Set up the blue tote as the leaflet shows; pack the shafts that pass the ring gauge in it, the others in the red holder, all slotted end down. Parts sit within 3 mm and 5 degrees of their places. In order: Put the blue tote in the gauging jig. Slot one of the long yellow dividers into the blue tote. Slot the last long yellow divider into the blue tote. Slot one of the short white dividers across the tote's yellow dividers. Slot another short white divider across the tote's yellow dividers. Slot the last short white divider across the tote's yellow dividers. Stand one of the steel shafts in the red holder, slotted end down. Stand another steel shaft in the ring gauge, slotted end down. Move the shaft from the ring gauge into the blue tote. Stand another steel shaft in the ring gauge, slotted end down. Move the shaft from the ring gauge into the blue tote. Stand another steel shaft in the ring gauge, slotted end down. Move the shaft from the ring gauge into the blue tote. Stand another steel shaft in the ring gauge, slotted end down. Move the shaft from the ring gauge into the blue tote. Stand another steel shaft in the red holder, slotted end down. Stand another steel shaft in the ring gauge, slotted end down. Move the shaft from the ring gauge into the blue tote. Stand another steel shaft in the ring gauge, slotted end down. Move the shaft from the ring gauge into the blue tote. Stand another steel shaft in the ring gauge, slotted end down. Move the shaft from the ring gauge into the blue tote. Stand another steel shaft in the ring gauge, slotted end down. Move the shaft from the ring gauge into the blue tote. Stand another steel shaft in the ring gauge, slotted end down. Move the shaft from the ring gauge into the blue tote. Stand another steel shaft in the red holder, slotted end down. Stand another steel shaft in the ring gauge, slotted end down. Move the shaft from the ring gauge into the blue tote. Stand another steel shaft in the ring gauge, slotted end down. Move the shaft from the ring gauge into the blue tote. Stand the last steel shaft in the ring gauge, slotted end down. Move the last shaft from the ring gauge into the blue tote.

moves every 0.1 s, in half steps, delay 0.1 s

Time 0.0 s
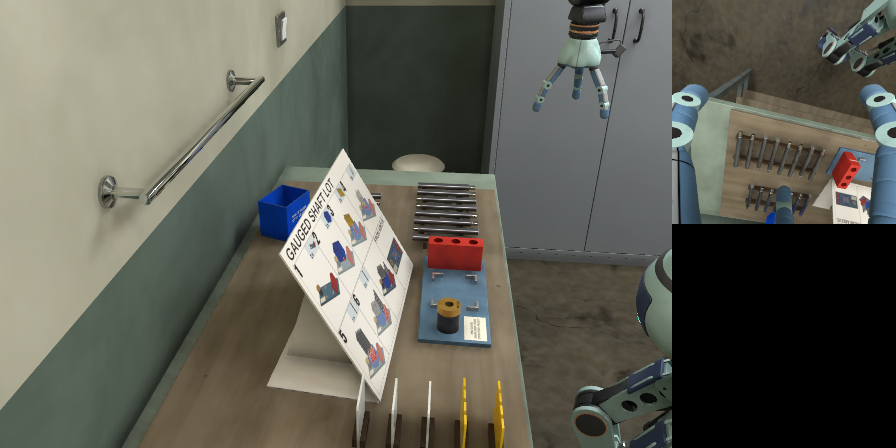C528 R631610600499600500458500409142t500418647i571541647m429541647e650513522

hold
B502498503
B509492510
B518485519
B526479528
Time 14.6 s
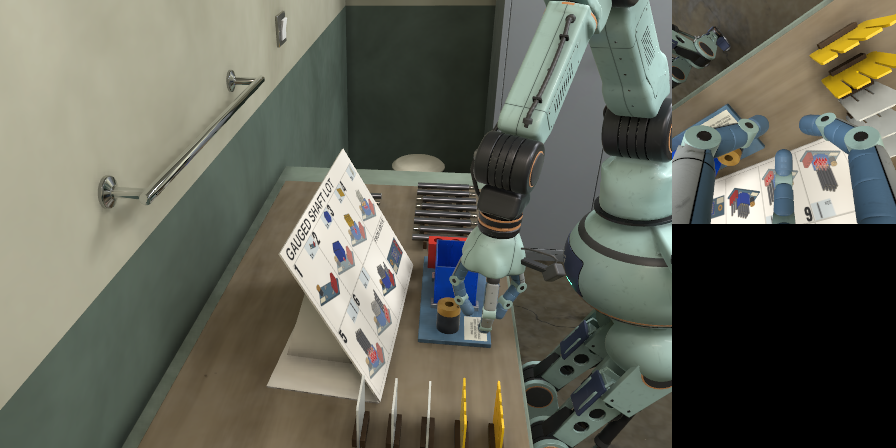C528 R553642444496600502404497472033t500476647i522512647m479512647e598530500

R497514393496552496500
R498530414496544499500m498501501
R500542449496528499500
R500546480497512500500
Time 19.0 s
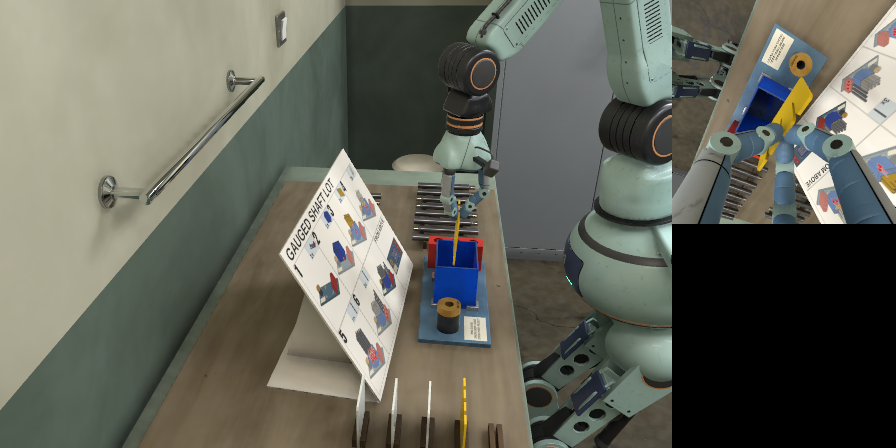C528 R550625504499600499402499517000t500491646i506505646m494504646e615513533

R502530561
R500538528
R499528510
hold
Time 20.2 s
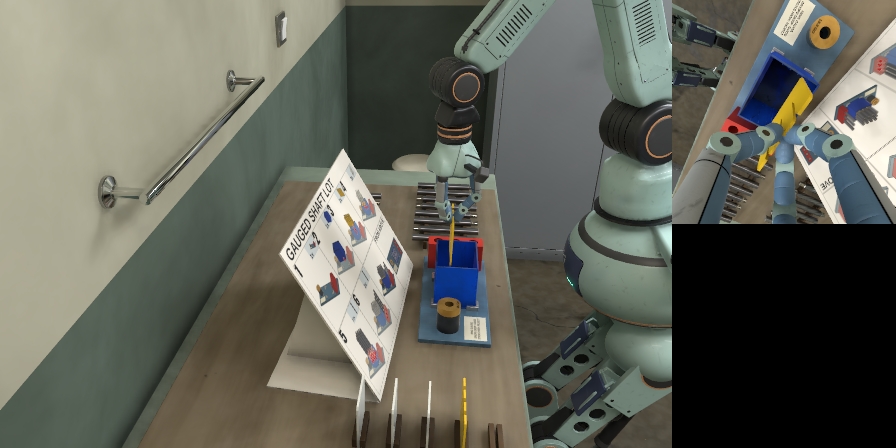C528 R550635515503600499401503514000t500491646i506505646m494504646e611514534

R500536500
R500546500
R500552500
R500552500
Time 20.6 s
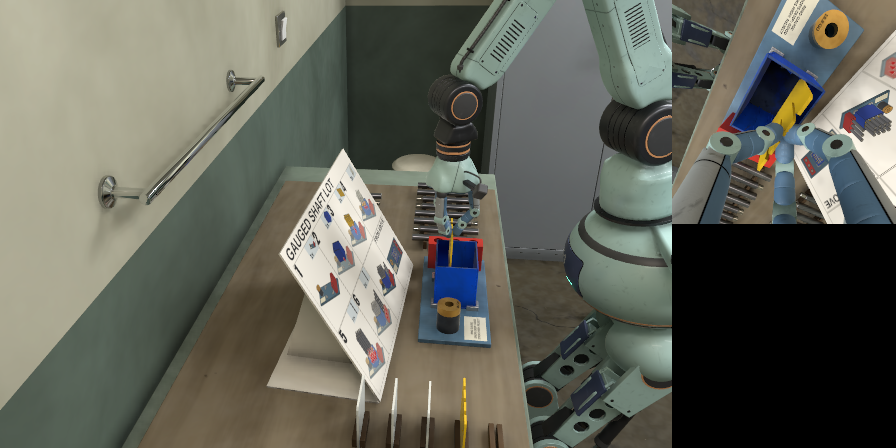C528 R550644515503600499401503514000t500491646i506505646m494504646e606517533

R500552500
R501548499
R501536499
R500520500
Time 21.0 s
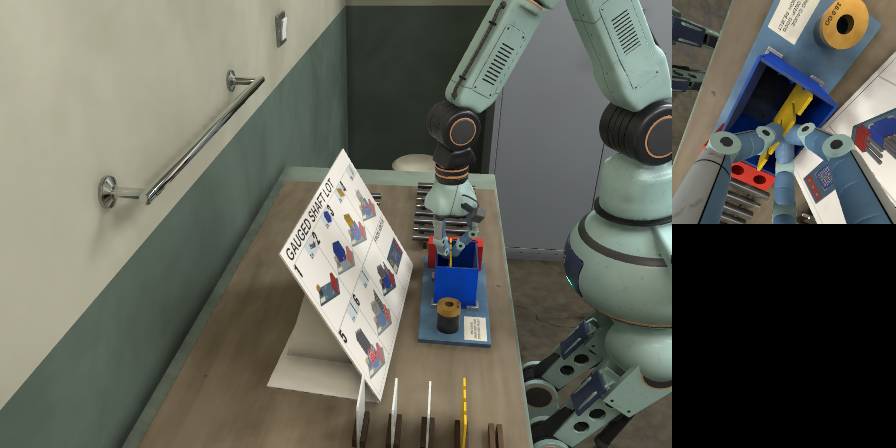C528 R550655514503600499401503514000t500491646i505505646m494504646e598521531

R500508500
R500502500
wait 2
Rt500495499i504502500m496502500
hold
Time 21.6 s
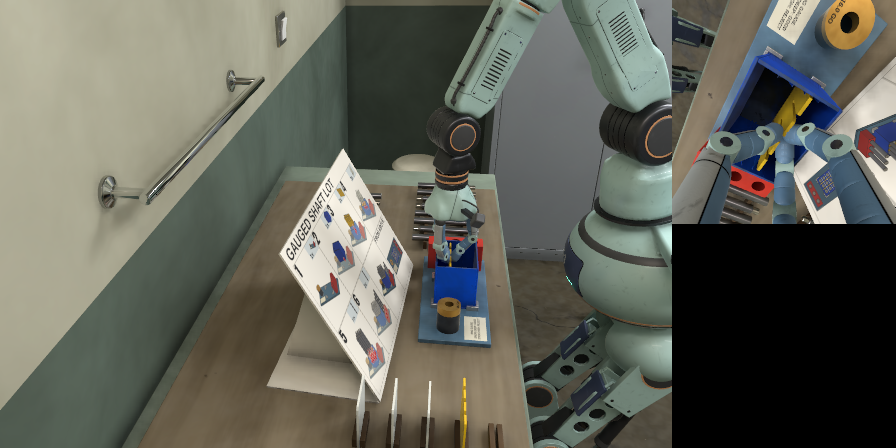C528 R550656514503600499401503514000t500491646i505505646m494504646e596522530

Rt500495499
Rt500495500i504502500m496502501
Ri504502500m496503500
Rt500498501i502501500m496503500
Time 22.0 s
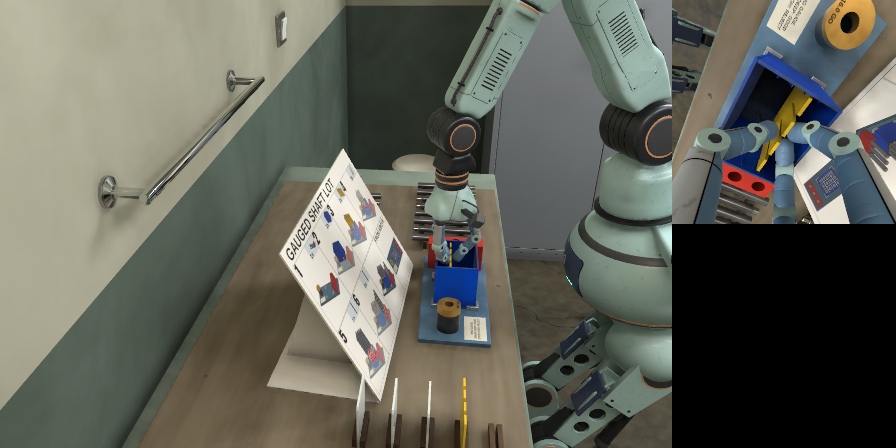C528 R550656514503600499401503514010t500484645i510507646m491506646e596522530

Rt500500501i500500501m496503501
hold
Rm497502502
Ri499499499m500500501
Rm502499501
Ri498498498m504499500
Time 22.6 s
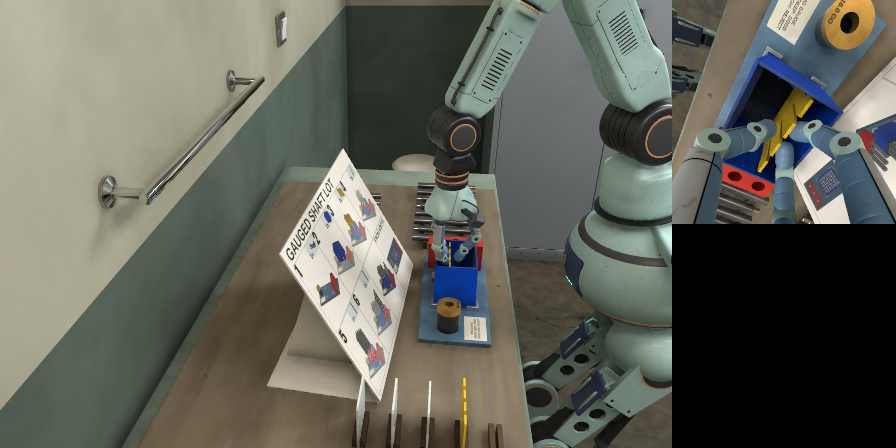C528 R550656514503600499401503514013t500484646i511508647m487508646e596522530

R500498500t500495500i508503500m493504500
R500476500t500493500i510504501m489506500
R499454496m487507500
R499446476m494503500
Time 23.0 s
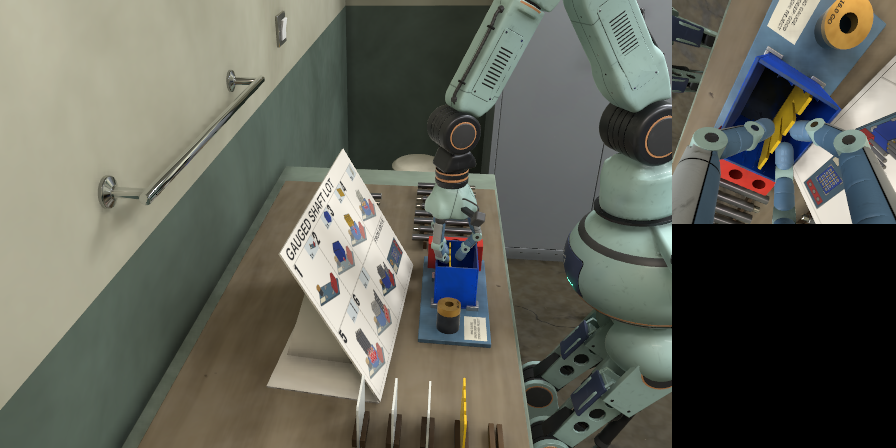C528 R550654514503600499401503514021t500480646i515509646m484509646e598521531

R494448449m499500500
R488462418m502499500
R484478394500502500500
R484490383
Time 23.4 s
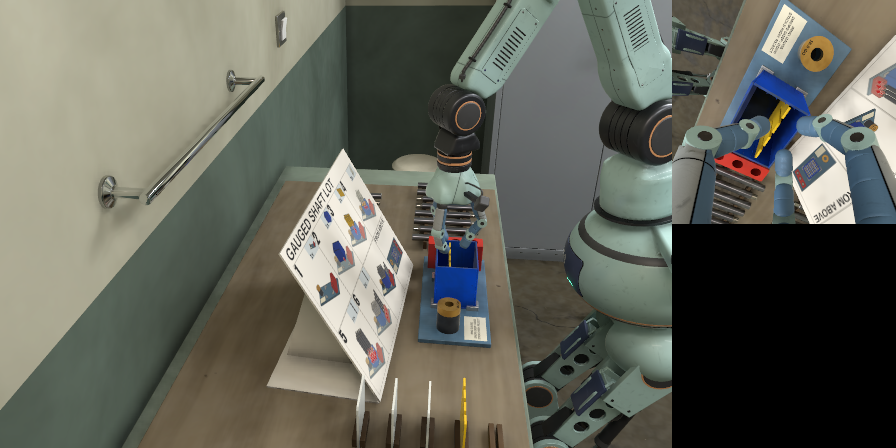C528 R549643504503600499401503514031t500477646i519511647m479512646e603518529

R486496381
R486498378499500501500
R487500380
R488500378499500501500
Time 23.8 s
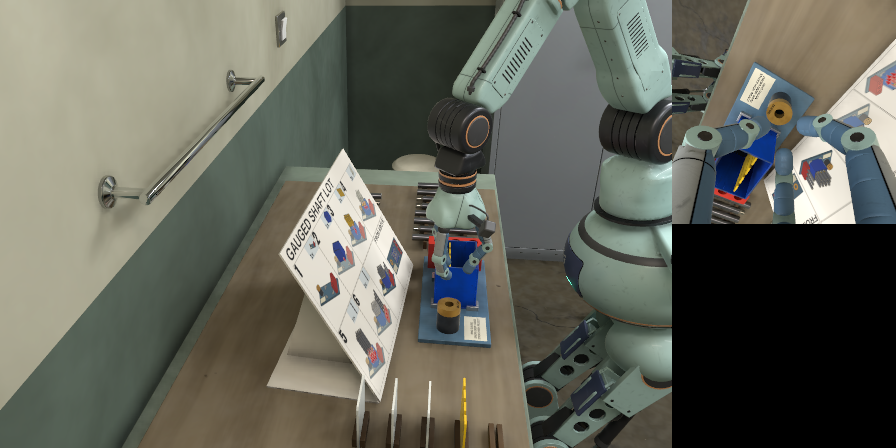C528 R546642478502600500401502515030t500477646i520511647m480512646e598523518

R486498378499502501500
R486498378499502501500
R488500378
R488504378499500501500
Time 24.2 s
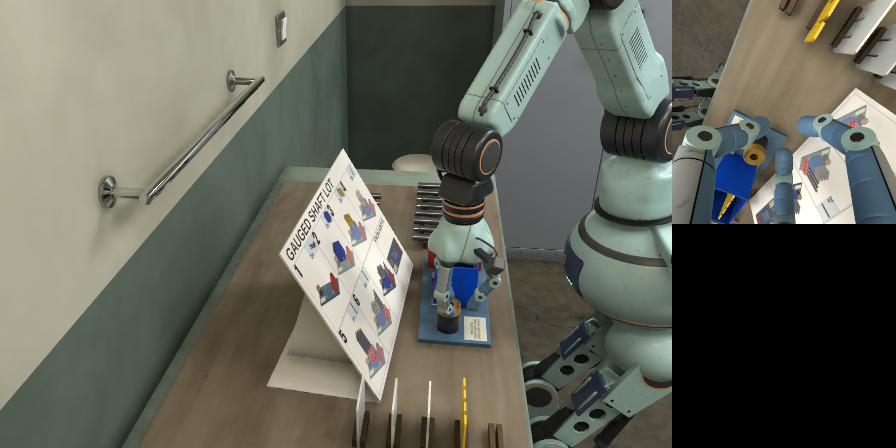C528 R543641452501600500401501516030t500477646i520511647m480512646e594531503

R488508384500500503500
R490522400
R493538419
R496546453
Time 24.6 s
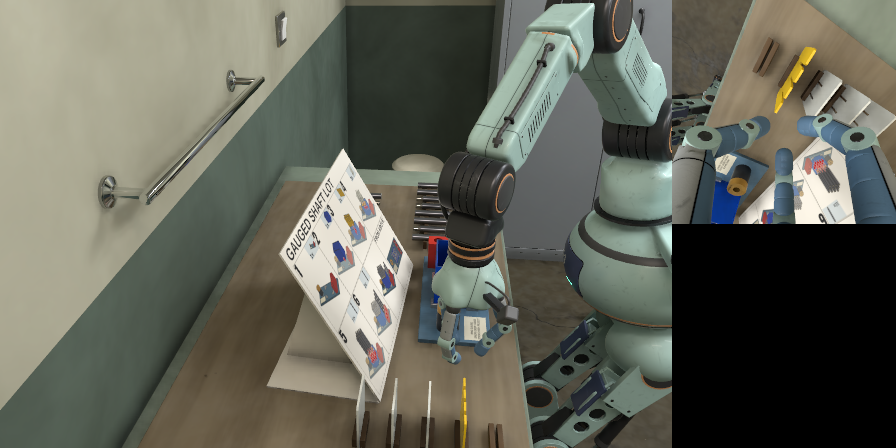C528 R541643427501600501401500516030t500477646i520511647m480512646e590544488

R497546483
R499530499
hold
R500500500499500501500
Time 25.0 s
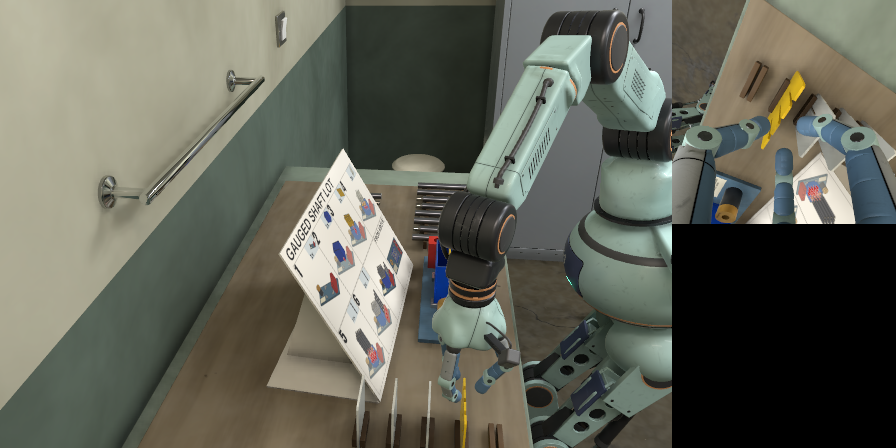C528 R541652420501600501401500516030t500477646i520511647m480512646e588551482

hold
R500502500t500505500i495497499m504498500
R500512500500502500500
R500524500i495497500m504498500
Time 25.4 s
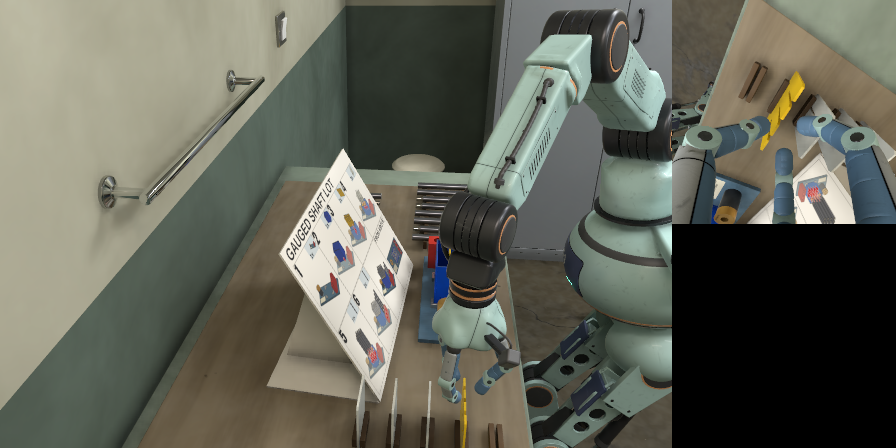C528 R540652420500600500401500516028t500477646i519511647m480511646e588551482

R500530500500502500500t500505500i496498500m504497500
R500530500i496498500m504497500
R500522500t500505500i496498500m504497500
R500512500t500505500i496498500m504498500
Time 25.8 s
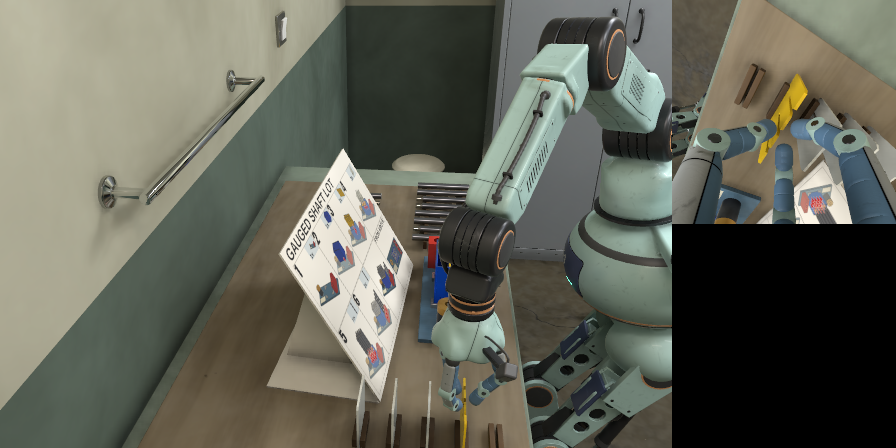C528 R541658420500600500402500517016t500484646i513508647m485508647e587553481

Rt500505500i496498500m504498500
Rt500505500i496497500m504498500
Rt500505500i496497500m505497500
Rt500499500i500499500m505497500
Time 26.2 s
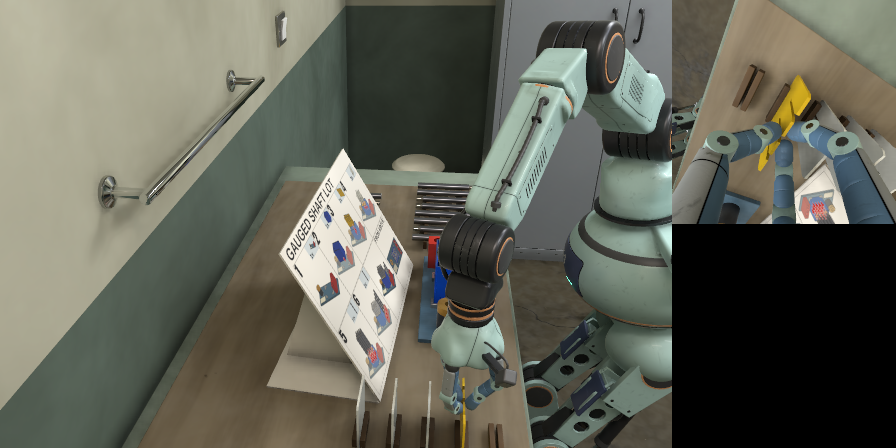C528 R541660420500600500402500517007t500489647i509506647m489506647e587554480

Rm505496499
Rt500504498i496497498m503497498
Rt500511496i489494494m509494494
Rt500515493i484491490m513492490
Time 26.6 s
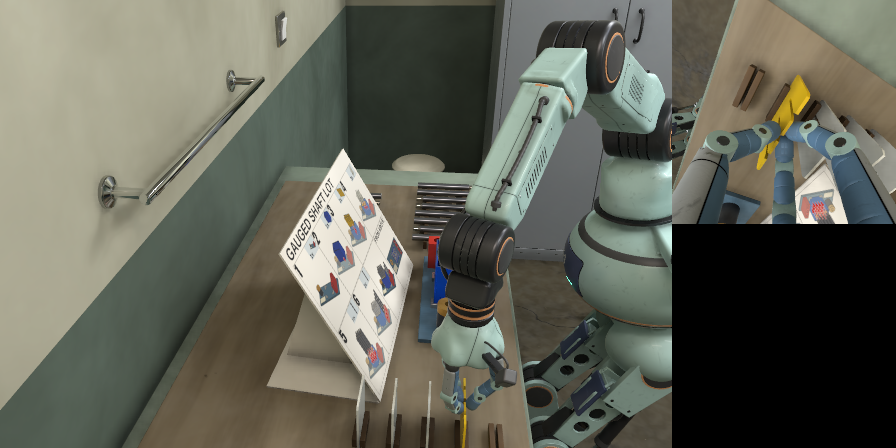C528 R541659420500600500402500517004t500488647i509505647m493504647e587554481

Rt500515492i483489489m516490488
Ri485489489
hold
R499496501m514490490
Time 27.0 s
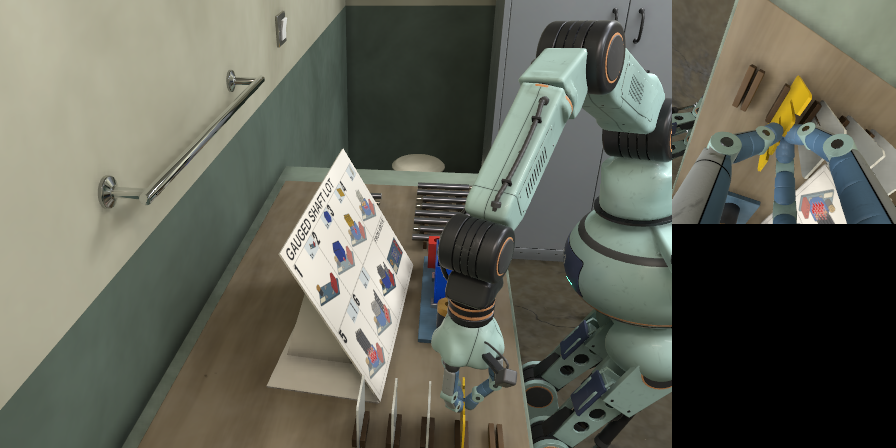C528 R541660420500600500402500517000t500491647i506505646m494505646e587554480

R499474501
R500450503
R503432517
R507428538
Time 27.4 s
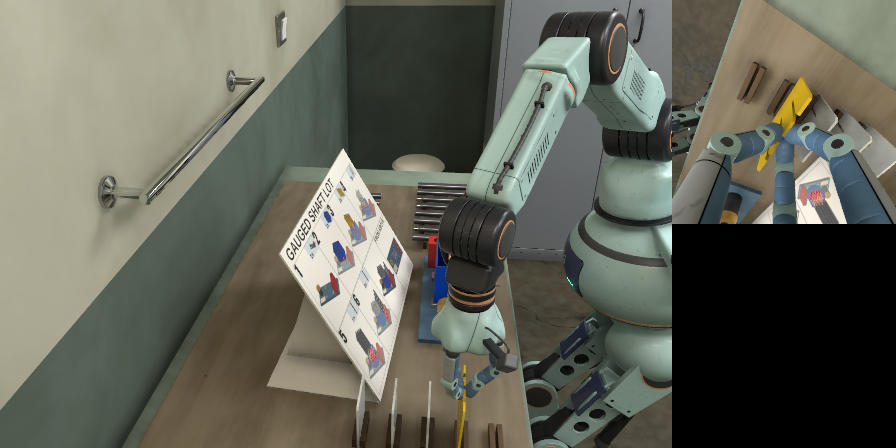C528 R541652421500600500401500517000t500491647i506505646m494504646e588551482

R513436572
R516450600
R519460617
R520468622
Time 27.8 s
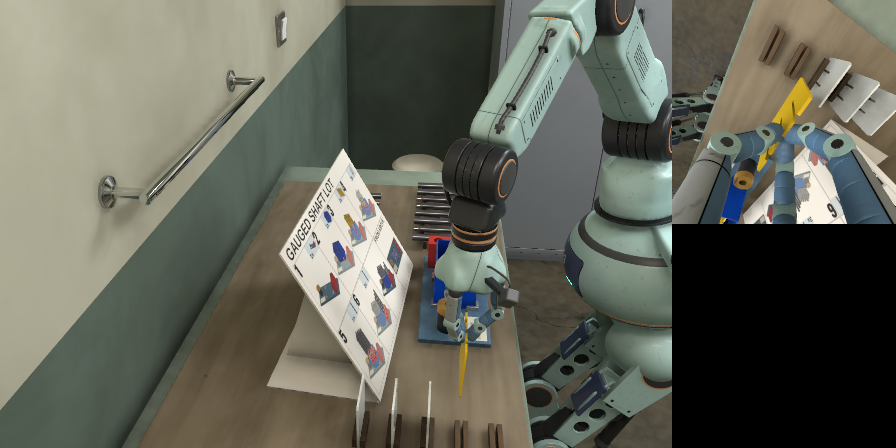C528 R543639438499600500401500517000t500491647i506505646m494504646e593537494

R520472619
R520472619
R522474620
R522474623
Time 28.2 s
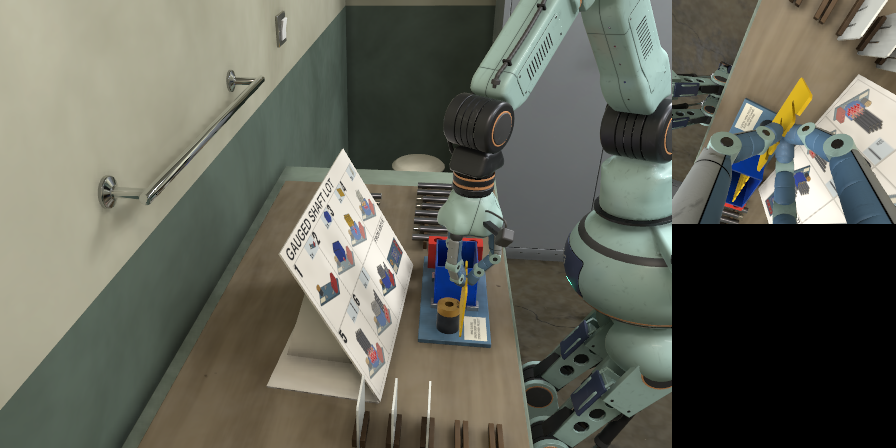C528 R547633464499600499401499517000t500491647i506505646m494504646e600523512

R522474620
R522474620
R522474620
R522480620501498499500
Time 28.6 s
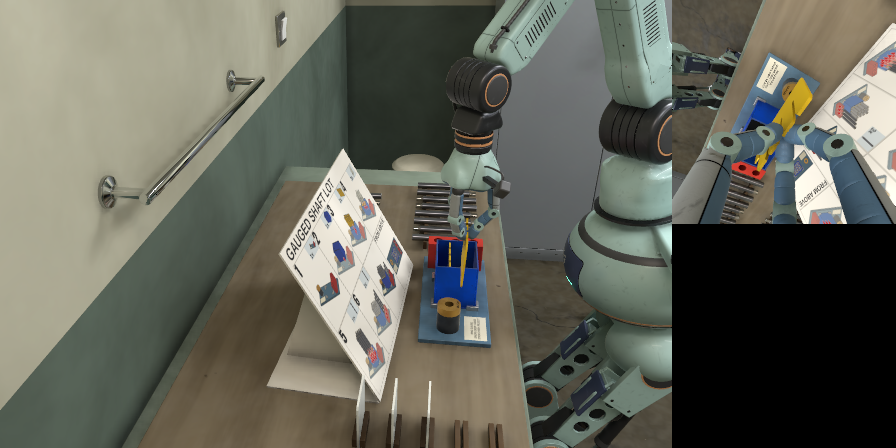C528 R552627490499600499402500517000t500491647i506505646m494504646e611515527

R521494609
R517512588
R510530555
R504538527
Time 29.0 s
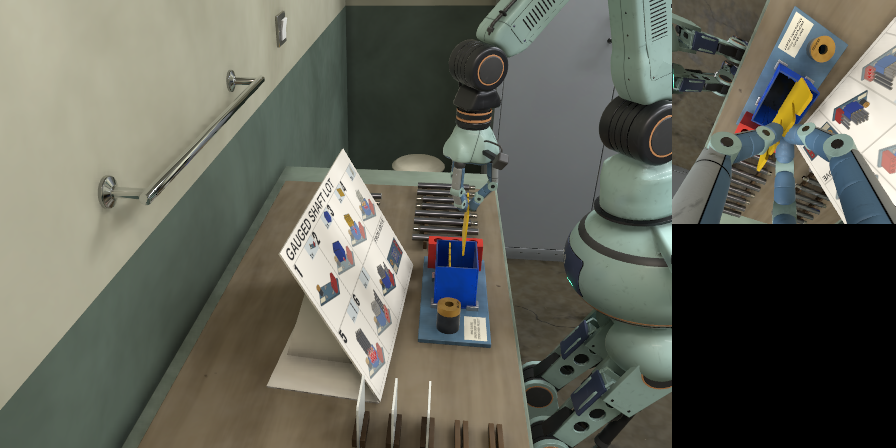C528 R556627512500600499401500516000t500491647i506505646m494504646e621512536

R500526508t499515492i486489490m513490491
R500510503
hold
hold
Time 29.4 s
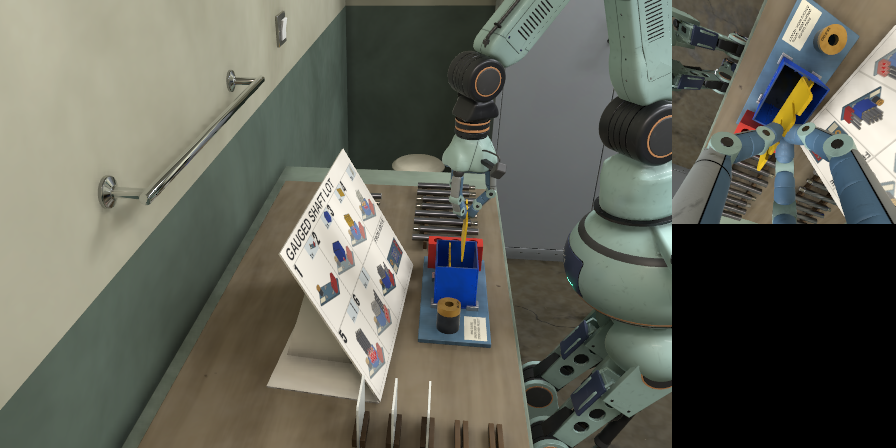C528 R557632514500600500401500516000t500491647i506505646m494504646e619512536

R499504499500498497500
R497510497499496493500
R499514499
R500514500
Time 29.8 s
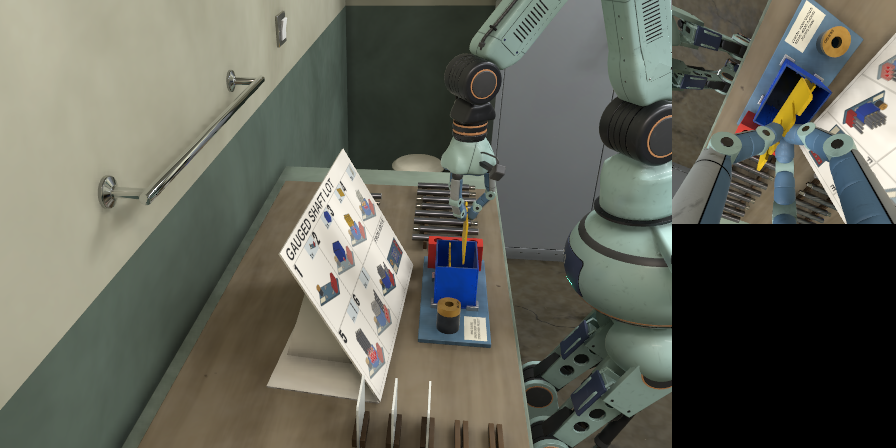C528 R556633513503600499401503515000t500491647i506505646m494504646e617513535

R500518500
R500526500
R500538500
R500544500
